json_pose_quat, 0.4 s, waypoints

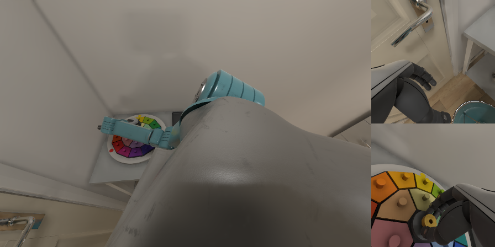R 466 -389 58, 1 1 -100, -3 -100 -1, 22, tips 14 28 124, 23 64 124, 7 65 125. L 312 109 172, -37 -30 -88, -87 -22 44, 60, tips 15 -9 124, 21 -84 125, 4 -84 125. Base. Head -73 52. Camera 56 -72 672, 18 -59 -78, -96 -29 0
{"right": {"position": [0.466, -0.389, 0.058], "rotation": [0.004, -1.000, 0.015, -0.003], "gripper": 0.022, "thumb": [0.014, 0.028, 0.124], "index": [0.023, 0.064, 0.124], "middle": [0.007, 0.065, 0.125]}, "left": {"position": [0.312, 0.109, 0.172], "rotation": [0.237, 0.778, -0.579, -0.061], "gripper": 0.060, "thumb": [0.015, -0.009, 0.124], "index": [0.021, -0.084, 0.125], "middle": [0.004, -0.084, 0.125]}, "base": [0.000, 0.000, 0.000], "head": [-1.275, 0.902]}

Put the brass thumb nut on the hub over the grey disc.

{"right": {"position": [0.466, -0.390, 0.057], "rotation": [0.002, -0.993, 0.122, 0.000], "gripper": 0.020}, "left": {"rotation": [0.237, 0.778, -0.578, -0.061]}}
